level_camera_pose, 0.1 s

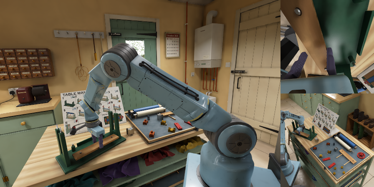R -255 371 611, 0 100 0, -72 0 69, 56. Base. Camera 1291, -1 21 98, 100 6 0
R436593403500600500428500569056 B500500500

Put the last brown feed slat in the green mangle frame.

R437586404500600500429500570056
